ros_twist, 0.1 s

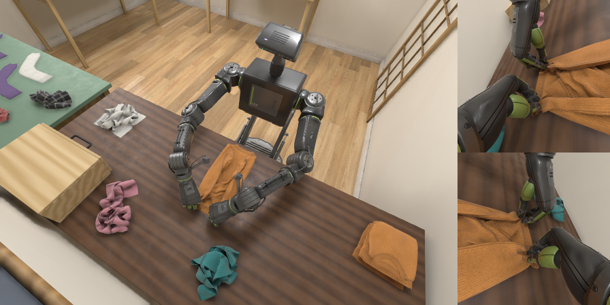R 666 -53 20, 0 -1 -100, 62 79 0, 0, tips 14 41 126, 23 53 126, 2 53 127, -13 47 122, -28 49 109. L 667 61 18, 1 0 -100, -60 80 -1, 0, tips 16 -41 125, 22 -56 126, 7 -53 126, -12 -47 121, -28 -49 109. Base. Camera 899 189 886, -51 -23 -83, -48 88 5

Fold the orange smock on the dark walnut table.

right_twist: {linear: {x: -0.002, y: -0.004, z: 0.048}, angular: {x: 0.00, y: 0.00, z: 0.00}}
right_gripper: {position: 0.001}
right_thumb: {thumb_x: 0.000, thumb_y: 0.000, thumb_z: 0.000}
right_index: {index_x: 0.000, index_y: 0.000, index_z: 0.000}
right_middle: {middle_x: 0.000, middle_y: 0.000, middle_z: 0.000}
right_ring: {ring_x: 0.000, ring_y: 0.000, ring_z: 0.000}
right_little: {little_x: 0.000, little_y: 0.000, little_z: 0.000}
left_twist: {linear: {x: -0.014, y: 0.001, z: 0.060}, angular: {x: 0.00, y: 0.00, z: 0.00}}
left_gripper: {position: 0.000}
left_thumb: {thumb_x: 0.000, thumb_y: 0.000, thumb_z: 0.000}
left_index: {index_x: 0.000, index_y: 0.000, index_z: 0.000}
left_middle: {middle_x: 0.000, middle_y: 0.000, middle_z: 0.000}
left_ring: {ring_x: 0.000, ring_y: 0.000, ring_z: 0.000}
left_little: {little_x: 0.000, little_y: 0.000, little_z: 0.000}
cmd_vel: {linear: {x: 0.000, y: 0.000}, angular: {z: 0.00}}
